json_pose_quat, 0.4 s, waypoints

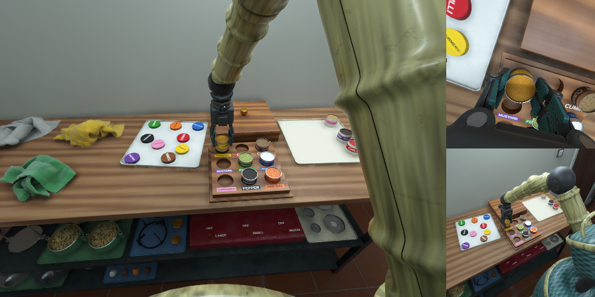R 741 19 901, 0 0 -100, 9 -100 0, 51. Base. Head 1 41. Camera 134 2 1383, 75 2 -66, 2 -100 0
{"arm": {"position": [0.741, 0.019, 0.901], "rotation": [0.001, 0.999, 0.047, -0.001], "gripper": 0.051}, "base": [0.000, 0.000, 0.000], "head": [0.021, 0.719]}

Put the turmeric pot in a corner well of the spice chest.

{"arm": {"position": [0.740, 0.019, 0.896], "rotation": [0.001, 0.999, 0.047, 0.000], "gripper": 0.041}}
